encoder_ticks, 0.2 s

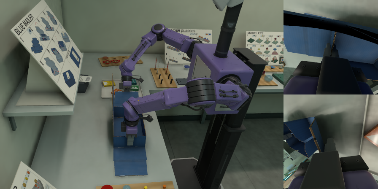R joints 106 53 50 105 -43 -47 42, 485 -157 854, 3 54 -84, -4 -84 -54, 0. L joints 120 31 37 101 -50 -60 63, 502 186 857, 1 -1 -100, -5 -100 1, 6. Torso joints 737. Base. Camera 625 988 1661, -16 -82 -54, -99 15 8
3251,2654,2622,3240,1559,1512,2527,0,3411,2398,2468,3196,1480,1360,2767,6,737,0,0,2048

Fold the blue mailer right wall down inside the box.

3264,2625,2638,3246,1581,1522,2549,0,3397,2387,2467,3182,1480,1358,2767,0,736,0,0,2048
